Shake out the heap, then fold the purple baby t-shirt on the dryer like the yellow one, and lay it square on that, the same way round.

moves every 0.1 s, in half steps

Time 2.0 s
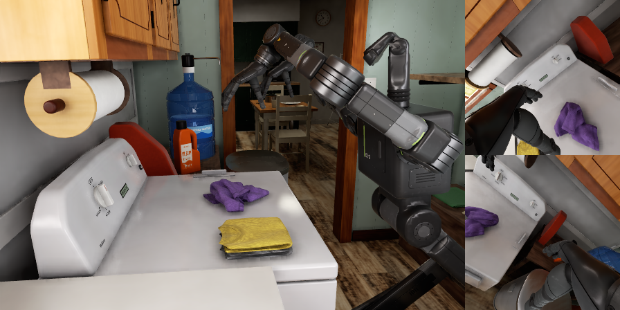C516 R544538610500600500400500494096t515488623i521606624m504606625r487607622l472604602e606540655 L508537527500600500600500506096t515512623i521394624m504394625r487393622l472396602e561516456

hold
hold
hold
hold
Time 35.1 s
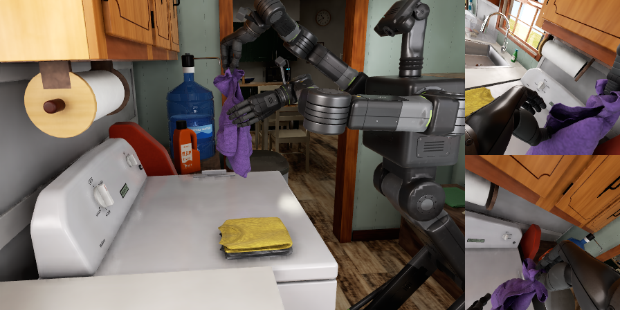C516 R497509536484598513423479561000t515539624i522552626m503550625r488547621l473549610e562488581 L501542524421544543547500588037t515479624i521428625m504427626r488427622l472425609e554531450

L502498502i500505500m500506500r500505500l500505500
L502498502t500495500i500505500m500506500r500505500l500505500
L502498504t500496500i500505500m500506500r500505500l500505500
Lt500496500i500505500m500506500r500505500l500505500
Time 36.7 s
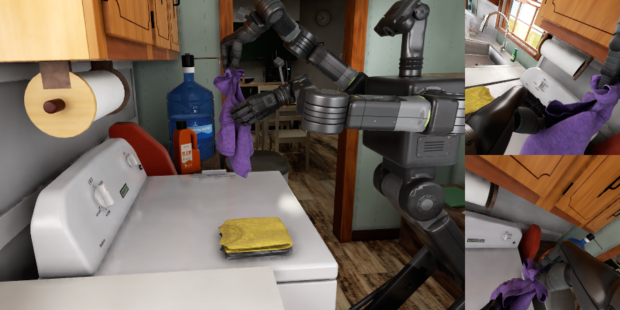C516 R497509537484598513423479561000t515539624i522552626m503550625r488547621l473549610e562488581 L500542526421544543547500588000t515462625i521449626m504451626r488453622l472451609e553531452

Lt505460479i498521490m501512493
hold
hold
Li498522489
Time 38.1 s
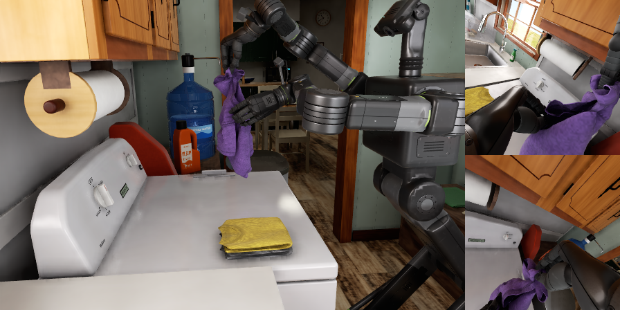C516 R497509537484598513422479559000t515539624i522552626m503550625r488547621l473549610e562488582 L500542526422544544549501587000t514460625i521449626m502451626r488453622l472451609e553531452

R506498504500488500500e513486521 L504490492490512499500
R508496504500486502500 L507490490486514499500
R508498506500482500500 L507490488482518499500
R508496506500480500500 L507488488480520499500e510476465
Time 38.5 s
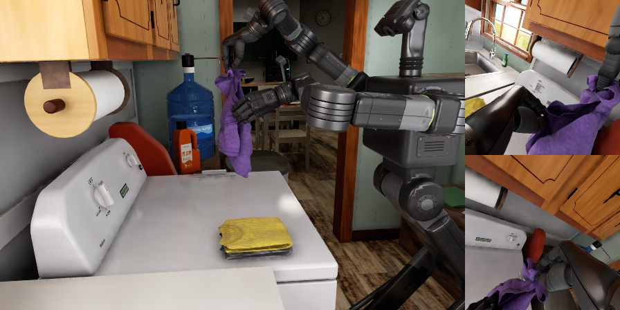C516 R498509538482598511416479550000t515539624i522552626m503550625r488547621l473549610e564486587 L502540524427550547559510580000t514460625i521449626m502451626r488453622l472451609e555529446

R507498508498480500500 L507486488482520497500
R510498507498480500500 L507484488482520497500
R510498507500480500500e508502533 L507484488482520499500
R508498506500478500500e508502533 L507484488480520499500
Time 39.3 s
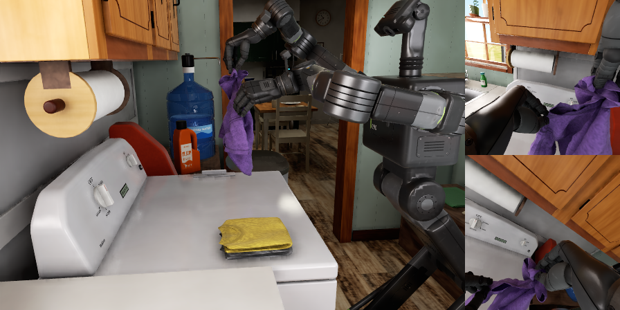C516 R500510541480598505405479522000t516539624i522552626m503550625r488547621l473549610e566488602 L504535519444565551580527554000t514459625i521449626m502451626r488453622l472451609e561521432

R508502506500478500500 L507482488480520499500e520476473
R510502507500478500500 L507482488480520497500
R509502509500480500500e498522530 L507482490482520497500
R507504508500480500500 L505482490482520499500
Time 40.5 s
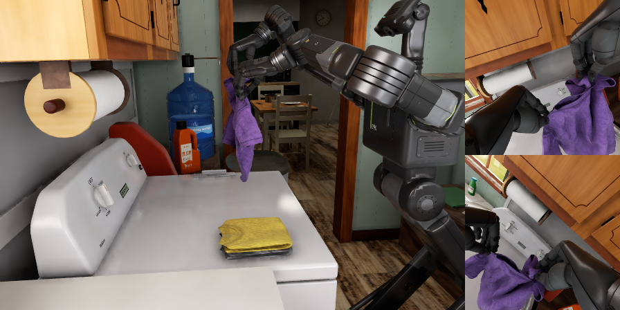C516 R504513544479598495405479477000t516539624i522553626m503550625r488547621l473549610e567499619 L507526513468587537594535500000t514459625i521448626m502451626r488453622l472451609e571511421

R510504505500478500500 L506482494482522499500e510482497
R510504505500478500500 L506482494482522499500
R508502502500480500500 L506480494482520499500
R508504500500480498500 L506480496480520499500
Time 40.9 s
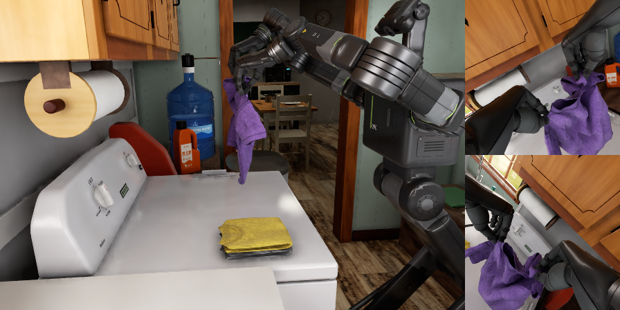C516 R505515545481598492410479463000t516539624i522553626m503550625r488547621l473549610e568503623 L508522512474592530593533481000t514459625i521448626m502451626r488453622l472451609e572508421

R508504500500480500500 L506482496480520499500
R508504500500480500500 L506484496482520499500
R508504500500480500500e503512512 L506482496482520499500
R508502498498478500500e503512512 L506482496482520499500
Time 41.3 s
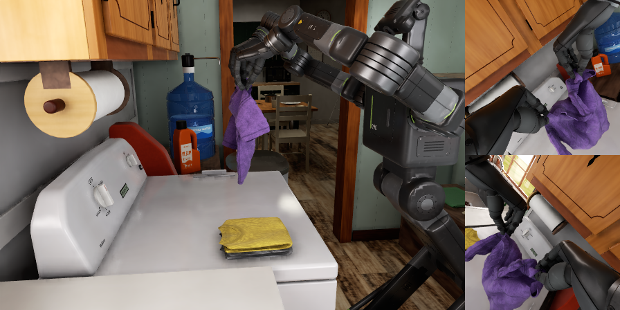C516 R506516545482598489416479450000t516539624i522553626m503549624r488547621l473549610e568506626 L509519511479596520589528463000t514459625i521448626m502451626r488453622l472451609e572505423

R508502500500480500500e502510508 L508484496482518499500
R508500500500484500500 L506486498484516497500
R506500500500486500500 L506488498488514497500
R504500500500490500500 L504490498492510500500
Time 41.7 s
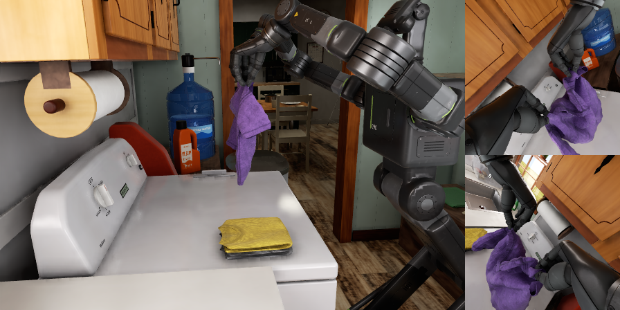C516 R507517545484598487423479440000t516539624i522553626m503549624r488547621l473549610e568508628 L510517510482598512584522451000t514459625i521448626m502451626r488453622l472451609e572503425

R504500498
L504498498498502500500
L504498498
hold
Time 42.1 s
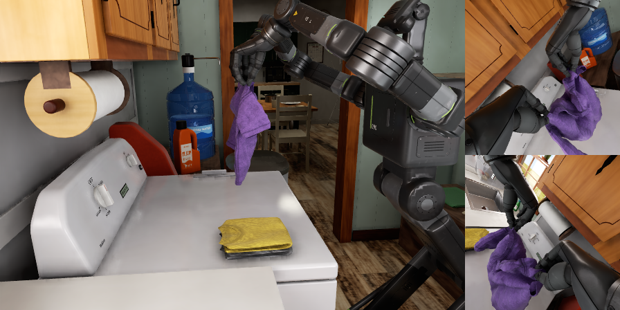C516 R508517545484598487423479439000t516539624i522553626m503549624r488547621l473549610e568509628 L510517510482598511583521449000t514459625i521448626m502451626r488453622l472451609e572503426

hold
hold
R502498498
R502498496
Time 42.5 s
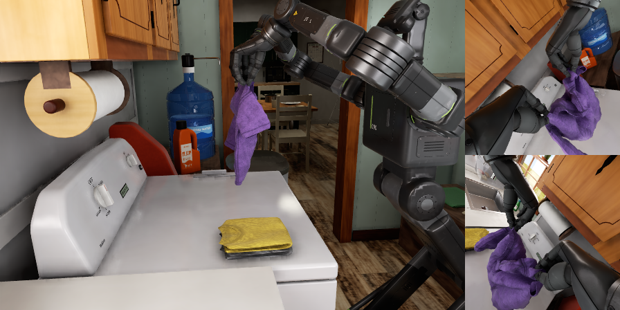C516 R507517545484598487423479439000t516539624i522553626m503549624r488547621l473549610e568509628 L510517510482598511583521449000t514459625i521448626m502451626r488453622l472451609e572503426

hold
hold
hold
hold
hold
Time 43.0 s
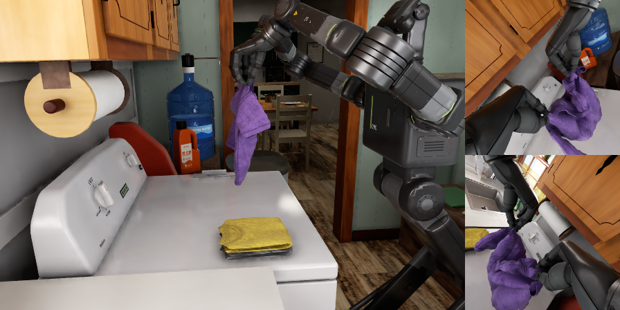C516 R507517544484598487423479439000t516539624i522553626m503549624r488547621l473549610e568508628 L510517510482598511583521449000t514459625i521448626m502451626r488453622l472451609e572503426

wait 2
L502498498
R504496502500502500500 L502498494500498500500
R504496506500504500500 L503498490500494500500
R501498512500508500500 L505498486500492502500
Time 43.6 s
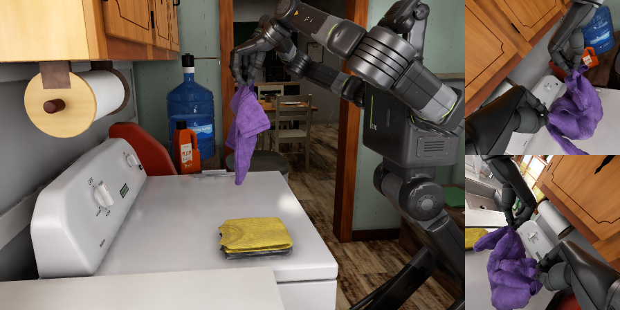C516 R507517545484598487422479441000t516539624i522553626m503549624r488547621l473549610e568508628 L510517509482598511585521451000t514459625i521448626m502451626r488453622l472451609e572503425

R501498516500510500500 L505498484500490502500
R503498518500512500500 L505498480500488500500
R503496520500512500500 L503498476500486500500
R501496520500512500500 L503498478500488500500
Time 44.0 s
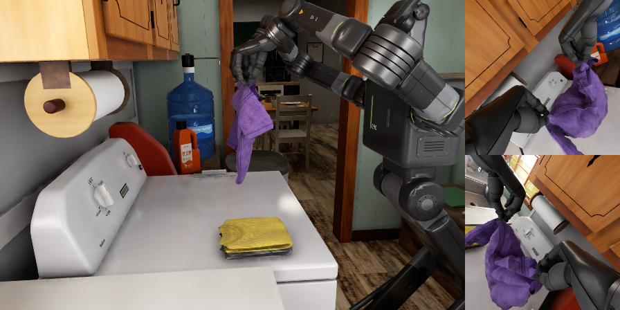C516 R507517550483598489417479448000t516539624i522553626m503549624r488547621l473549610e570508630 L510517504481598509589521459000t514459625i521448626m502451626r488453622l472451609e574502423

R501498518500512500500 L503498480500490500500
R501498514500510500500 L503496484500492500500
R502498508502506500500 L503496488500494500500
R504498504
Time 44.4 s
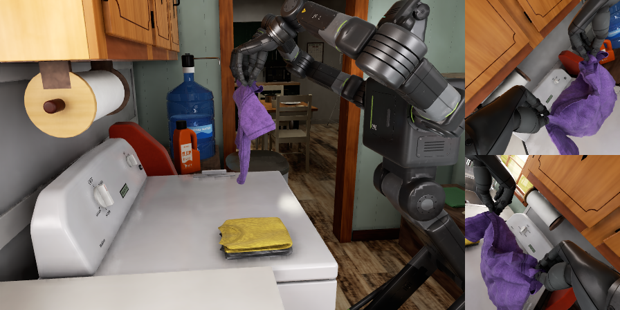C516 R507517552482598490414479453000t516539624i522553626m503549624r488547621l473549610e571508631 L510517502480598508591521464000t514459625i521448626m502451626r488453622l472451609e575502422

hold
hold
hold
hold
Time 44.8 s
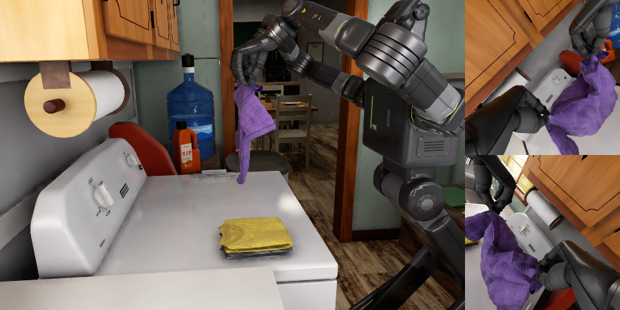C516 R507517553482598490414480453000t516539624i522553626m503549624r488547621l473549610e571508631 L510517502480598508591521464000t514459625i521448626m502451626r488453622l472451609e575502422

L504498498
hold
hold
R502498498
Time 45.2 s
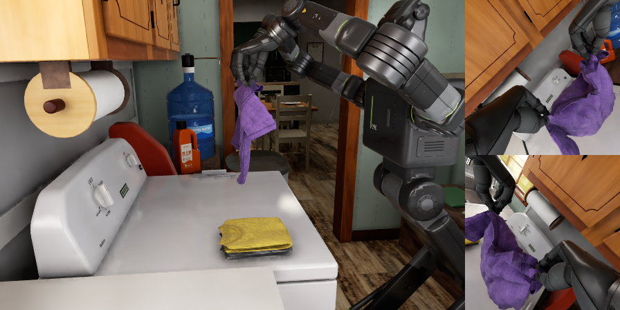C516 R507517553482598490414480453000t516539624i522553626m503549624r488547621l473549610e571508631 L510517501480598508591521464000t514459625i521448626m502451626r488453622l472451609e575502422

hold
hold
hold
hold
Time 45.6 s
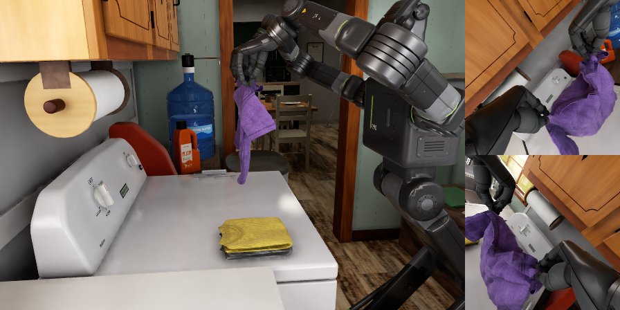C516 R507517553482598490414480453000t516539624i522553626m503549624r488547621l473549610e571508631 L510517501480598508591521464000t514459625i521448626m502451626r488453622l472451609e575502422

hold
hold
hold
hold
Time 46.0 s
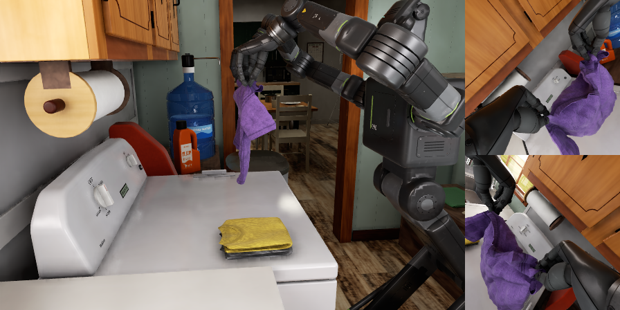C516 R507517553482598490414480453000t516539624i522553626m503549624r488547621l473549610e571508631 L510517501480598508591521464000t514459625i521448626m502451626r488453622l472451609e575502422

hold
hold
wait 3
R500506502505510488500 L500468496495490488500e498468528
R494506504511518479500 L494436492491480475500e496444558
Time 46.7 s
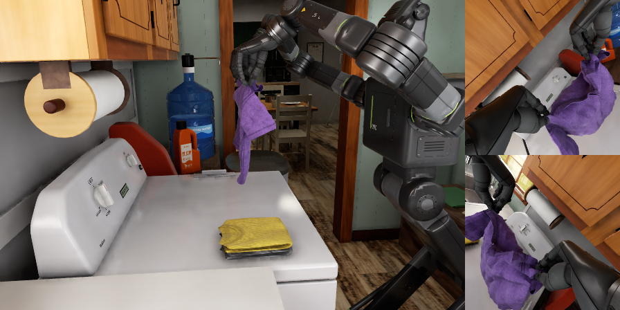C516 R507518553485599492412483455000t516539624i522553626m503549624r488547621l473549610e571507630 L510515501483598506592518466000t514459625i521448626m502451626r488453622l472451609e575500424

R476462503509514485500 L476406495493486482500e494442572
R460420500 L460402496
R470430496 L472428496
R496482496500500500500 L496482496
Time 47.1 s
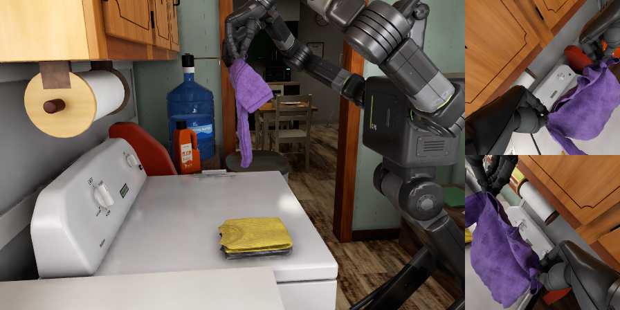C516 R501507553492600496409491460000t516539624i522553626m503549624r488547621l473549610e567500620 L504497500492600502595508471000t514459625i521448626m502451626r488453622l472451609e573490437

R534548500e514516533 L532548498
R564598504 L562598502
R576618505 L574618503e514542429
R552580503 L552580503
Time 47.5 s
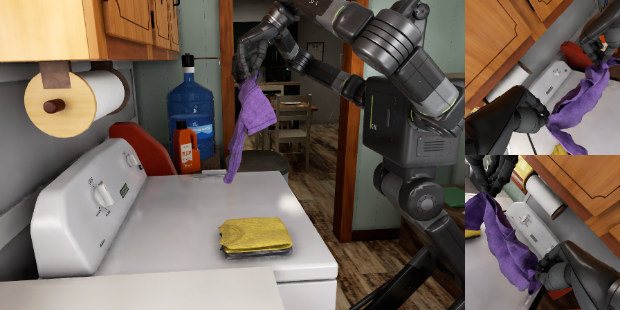C516 R511524554491600496409491460000t516539624i522553626m503549624r488547621l473549610e571507631 L514514501491600502595510472000t514459625i521448626m502451626r488453622l472451609e575497426

R516522499 L518524501
R474454496 L474454496
R442402494 L442400494
R430376494 L430376494
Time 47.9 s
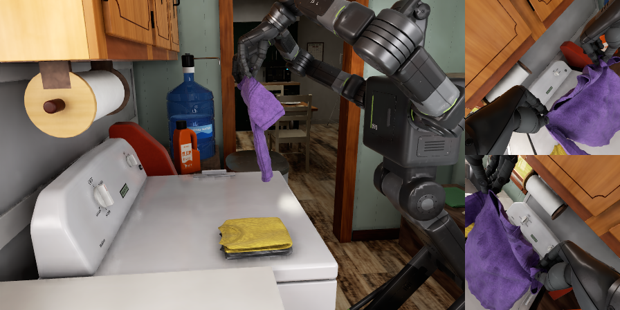C516 R507518554492600496409491460000t516539624i522553626m503549624r488547621l473549610e569505627 L511508500491600503595509472000t514459625i521448626m502451626r488453622l472451609e574495430

R452410495 L452412495
R486464497 L486466497
R528536502e512512527 L528534500e510510471
R560590504e524538562 L560590504e516530435
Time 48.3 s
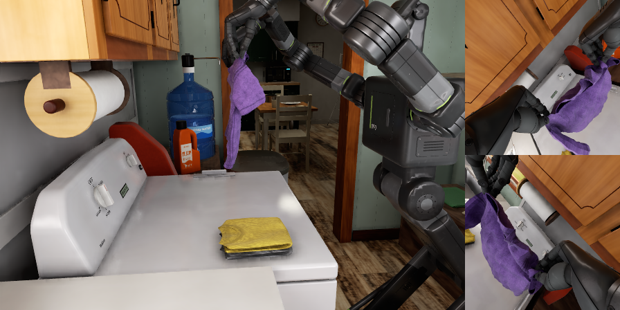C516 R502510553492600496409491460000t516539624i522553626m503549624r488547621l473549610e568501622 L506500500492600502595509471000t514459625i521448626m502451626r488453622l472451609e574491435

R576620505e528552570 L576620503e514544427
R556590501 L556590501e509534450
R524538499 L524538499
R482466497 L482468499
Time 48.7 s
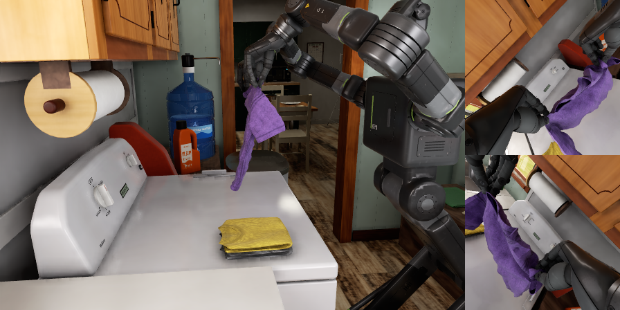C516 R513528554491600496409490460000t516539624i522553626m503549624r488547621l473549610e572509632 L517518501491600503595510472000t514459625i521448626m502451626r488453622l472451609e576498424

R446408497 L446408495
R430376494 L430376496
R448404495 L448404495
R480456497 L482456497
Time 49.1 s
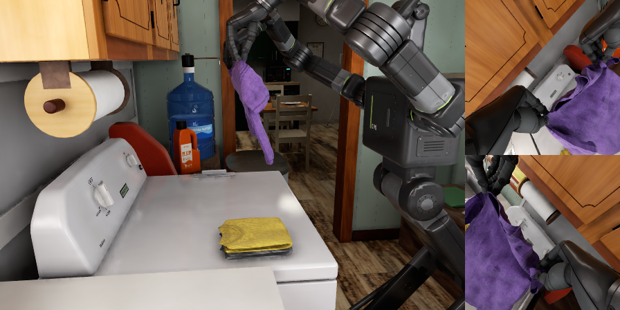C516 R501508553492600496409492460000t516539624i522553626m503549624r488547621l473549610e567500621 L505498500492600503595508471000t514459625i521448626m502451626r488453622l472451609e573491437

R520520501e509506517 L520520499e507504480
R554580503e523532555 L554580503e514526441
R574618505e528552570 L574618503e515542425
R562598502 L562598502
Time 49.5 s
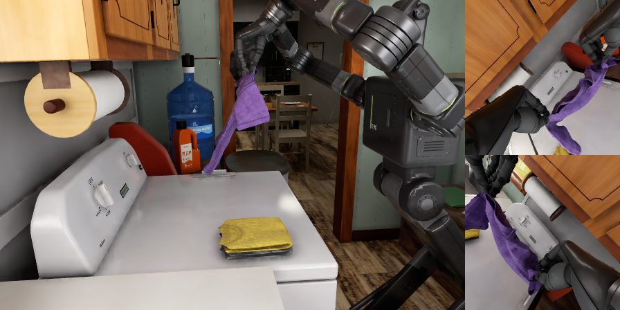C516 R509521554491600496409491460000t516539624i522553626m503549624r488547621l473549610e571506629 L513511501491600502595510472000t514459625i521448626m502451626r488453622l472451609e575495427

R532548500 L532550500
R494500500 L494500500
R464470498 L464470498
R460466496 L460466498
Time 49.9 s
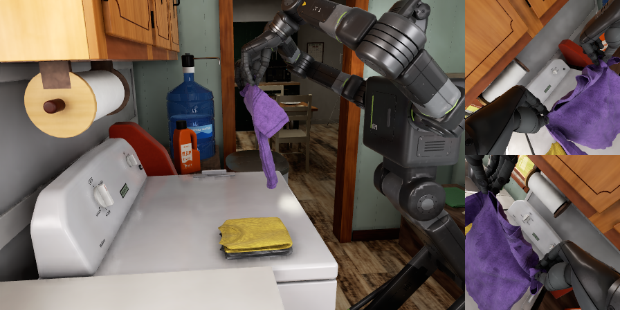C516 R510525554492600496409491460000t516539624i522553626m503549624r488547621l473549610e571508631 L513515501491600502595509472000t514459625i521448626m502451626r488453622l472451609e575497426

R478478497 L478480497
hold
hold
hold
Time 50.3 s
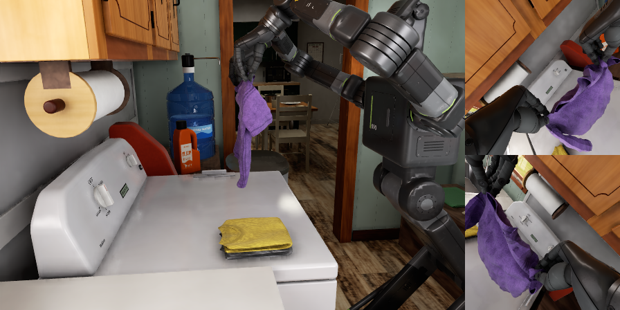C516 R507523554492600496409491460000t516539624i522553626m503549624r488547621l473549610e569507629 L510513500491600502595509472000t514459625i521448626m502451626r488453622l472451609e574497428

hold
hold
hold
hold
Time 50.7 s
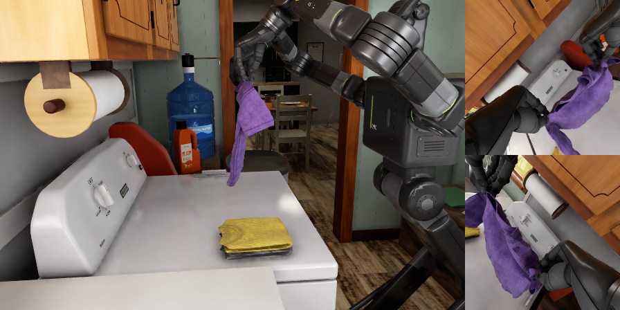C516 R507523554492600496409491460000t516539624i522553626m503549624r488547621l473549610e569507629 L510513500491600502595509472000t514459625i521448626m502451626r488453622l472451609e574497428

hold
hold
hold
hold
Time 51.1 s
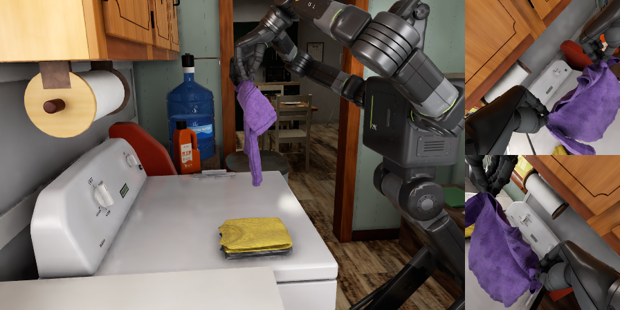C516 R507523554492600496409491460000t516539624i522553626m503549624r488547621l473549610e569507629 L510513500491600502595509472000t514459625i521448626m502451626r488453622l472451609e574497428

hold
hold
hold
hold
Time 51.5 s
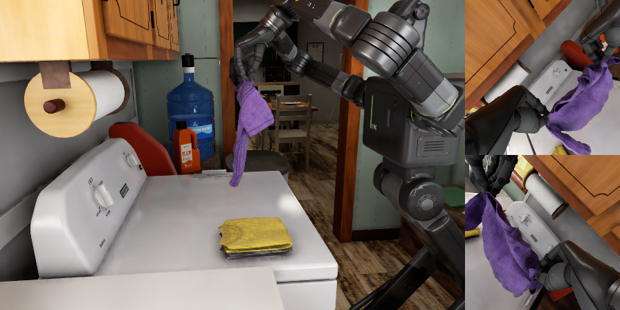C516 R507523554492600496409491460000t516539624i522553626m503549624r488547621l473549610e569507629 L510513500491600502595509472000t514459625i521448626m502451626r488453622l472451609e574497428

hold
hold
hold
hold
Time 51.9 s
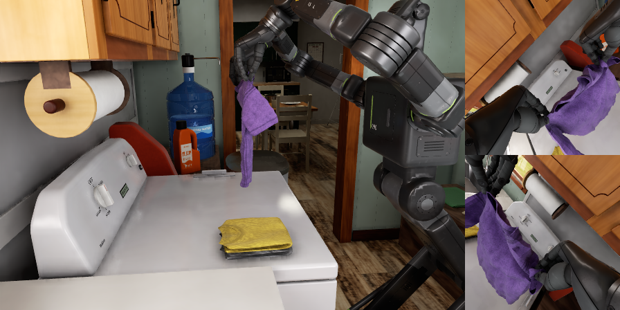C516 R507523554492600496409491460000t516539624i522553626m503549624r488547621l473549610e569507629 L510513500491600502595509472000t514459625i521448626m502451626r488453622l472451609e574497428

hold
hold
hold
hold
